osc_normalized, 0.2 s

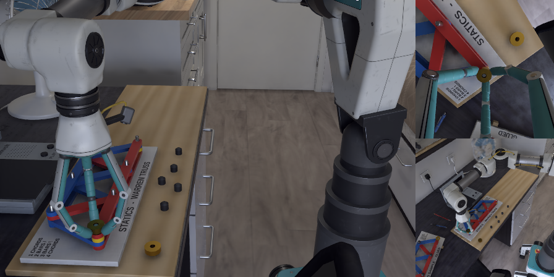R 565 170 68, 0 0 -100, -11 99 0, 20, tips 0 -18 199, 13 9 199, -12 9 199. Base. Camera 495 778 513, -16 -88 -44, -98 19 0

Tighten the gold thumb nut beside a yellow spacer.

[-0.001, 0.003, 0.000, 0.000, 0.000, -0.394, 0.93, 0.000, 0.000, 0.000, 0.000, -0.006, -0.003, 0.000, 0.000, 0.000, 0.000, 0.000, 0.000]
